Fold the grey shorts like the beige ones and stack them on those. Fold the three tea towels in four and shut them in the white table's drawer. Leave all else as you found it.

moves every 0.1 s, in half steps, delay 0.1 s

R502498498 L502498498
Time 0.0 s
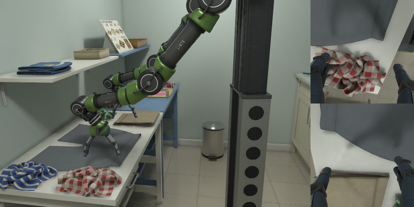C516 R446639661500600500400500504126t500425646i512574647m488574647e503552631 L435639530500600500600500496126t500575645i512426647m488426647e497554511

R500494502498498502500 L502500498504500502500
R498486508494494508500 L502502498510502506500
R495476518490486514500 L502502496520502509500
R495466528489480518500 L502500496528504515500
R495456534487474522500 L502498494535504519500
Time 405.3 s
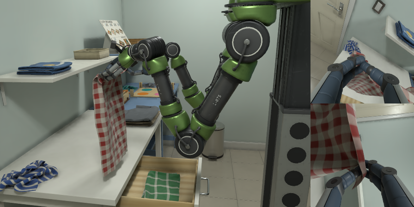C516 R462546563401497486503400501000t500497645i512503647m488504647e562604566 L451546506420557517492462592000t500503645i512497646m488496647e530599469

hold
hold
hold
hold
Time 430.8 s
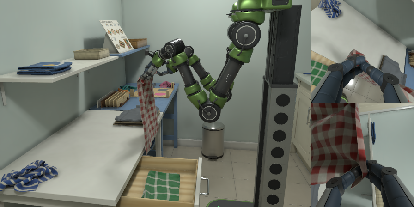C516 R493566655406510468490401496000t500498645i512503647m488504647e600607663 L481565599437576514484470594000t500503645i512497646m488496647e563601562

R444506512502510496500 L442506510502500506500
R444508512502512496500 L444508512502500506500
R444512512502512496500 L444514512
R444514512502512496500 L444516512500500504500
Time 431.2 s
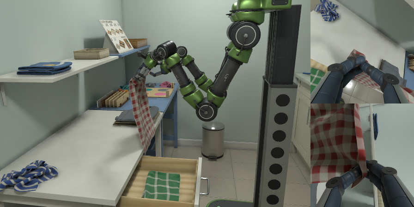C516 R483567657404513475488401496000t500498645i512503647m488504647e593605663 L471567601435574514484469594000t500503645i512497646m488496647e560600562

R446516512502512494500 L444516512500500506500
R446516512502512494500 L446518512
R448522512500510494500 L448524510
R452528511500508494500 L452528509
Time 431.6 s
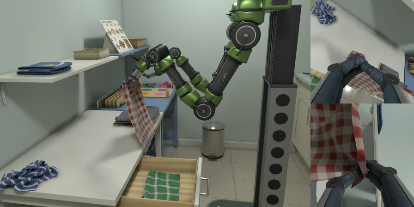C516 R473570659403516481484401496000t500498645i512503647m488504647e587603663 L461570603433573514485468594000t500503645i512497646m488496647e557599563

R456534509502506494500 L454534509502500502500
R458536509502504494500 L458538509
R458540509502504494500 L458540509
R458538509502504494500 L458540509
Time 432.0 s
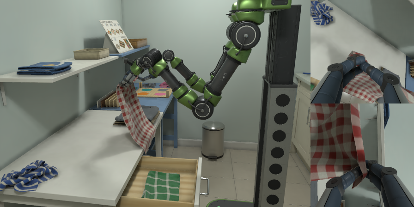C516 R465577661403520485480402497000t500498645i512504647m488504647e583601663 L453576605432572515486467593000t500503645i512497646m488496647e556598563

R458540509502504494500 L458540509
R458540509500502494500 L458542509
R460542509500502494500 L460542509498500500500
R462542509500502492500 L460542509498500498500
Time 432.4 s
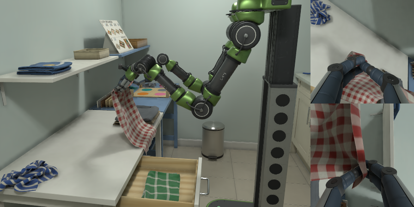C516 R457584662404524486477403496000t500498645i512504647m488504647e580599663 L445583606432572515485467593000t500503645i512497646m488496647e555597563

R464544509502500492500 L462542509498500496500
R462542509502500492500 L462544509500500496500
R462544509502500492500 L462544507500500496500
R462544509502500492500 L462544507500500496500
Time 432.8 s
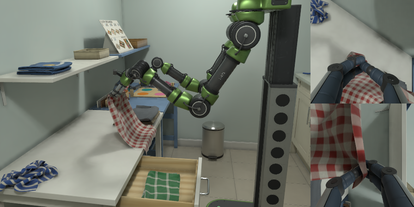C516 R451592664405528487472404496000t500498645i512504647m488504647e575597664 L438591608434574514485469594000t500503645i512497646m488496647e552596564

R464544509502500492500 L464544507500500496500
R466546507502500492500 L466546507498500494500
R468546507502500492500 L468548507498500494500
R472550507502500492500 L470550507498500492500
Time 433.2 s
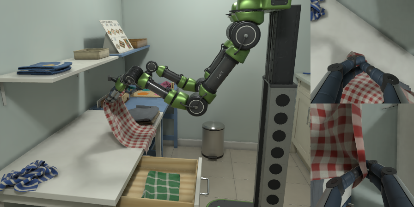C516 R444600665406533487468406495000t500498645i512504647m488504647e571595664 L432599609437576514484470594000t500503645i512497646m488496647e548593564

R478550507502500492500 L478550505498500492500
R488548504500500490500 L488546502498500490500
R502538500500502492500 L502538500498500490500
R514526498502502492500 L512528498498500490500
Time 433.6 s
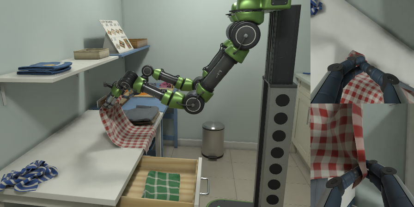C516 R440609666408538487463407495000t500498645i512504647m488504647e568593664 L428608610441580513482472594000t500503645i512497646m488496647e545592565

R516516496 L514516498
L510506498
hold
R502498500
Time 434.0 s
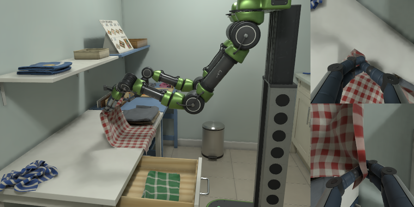C516 R442611666409540488460408494000t500498645i512504647m488504647e569594664 L430611610444582512481473595000t500503645i512497646m488496647e546592565

hold
hold
hold
hold
hold
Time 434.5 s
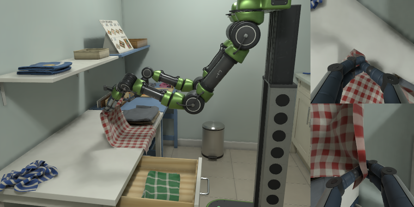C516 R442611666409540488460409494000t500498645i512504647m488504647e569594664 L430611610444582512481473595000t500503645i512497646m488496647e546592565

R512500500 L512500498500500498500
R522500497 L522500497500498496500
R538502497498498500500 L538502497500498492500
R548502497 L548502497498500490500
R554510496 L552510496498500490500
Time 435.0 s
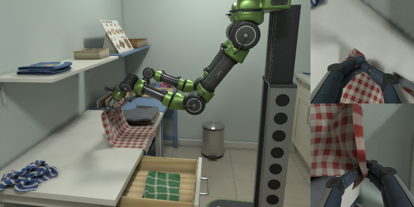C516 R446612665409540488460409494000t500498645i512504647m488504647e574596664 L433612609446583512480474594000t500503645i512497646m488496647e548594565

R552520496 L550520497498500490500
R548530497 L548528497498500490500
R546534497 L546534497498500490500
R544534497 L544534495498500490500
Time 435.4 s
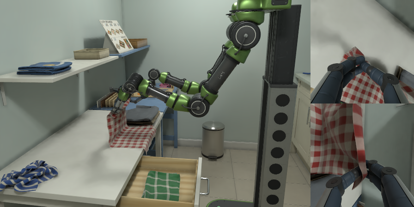C516 R454615665409540487460409495000t500498645i512504647m488504647e582600663 L442615609451586511479476595000t500503645i512497646m488496647e553597564

R546536495 L544536495498500488500
R546536495 L544534493498500488500
R546536493500502498500 L544536493498500488500
R544536491 L544536491498500488500
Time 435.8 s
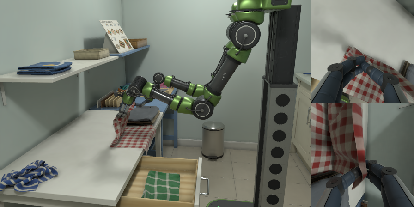C516 R461622664409540487460409495000t500498645i512504647m488504647e590604662 L449622608457590509477479595000t500503645i512497646m488496647e558599563

R544536491500504498500 L542536491498500488500
R544538491 L542538491498500488500
R544536491500504498500 L542536491498500488500
R544538491 L544536491498500488500
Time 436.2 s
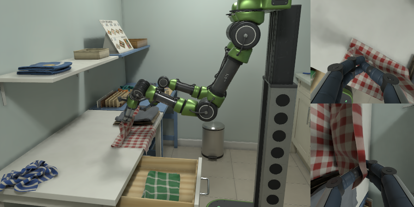C516 R468628663410541489459409495000t500498645i512504647m488504647e597606661 L456628607463592508476482595000t500503645i512497646m488496647e562601562

R544538489500504498500 L542536491498500488500
R542536491500504498500 L542538491498500486500
R542538491500504496500 L540538491496500486500
R542540491500504496500 L540538491496500486500
